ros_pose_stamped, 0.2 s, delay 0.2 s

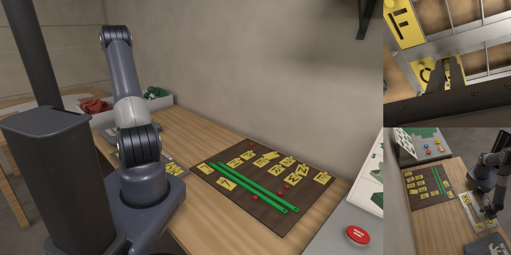R 338 301 50, 1 -4 -100, -40 -92 3, 11. Base. Camera -352 -372 625, 80 40 -45, 44 -90 -1
pose: {position: {x: 0.3377, y: 0.3014, z: 0.0496}, orientation: {x: 0.979, y: -0.204, z: 0.007, w: 0.018}}
gripper: {position: 0.0110}
base: {forward: 0.0000, left: 0.0000, turn_left: 0.000}

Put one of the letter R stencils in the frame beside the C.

pose: {position: {x: 0.3382, y: 0.3021, z: 0.0370}, orientation: {x: 0.979, y: -0.204, z: 0.006, w: 0.015}}
gripper: {position: 0.0070}
base: {forward: -0.0001, left: 0.0001, turn_left: 0.000}
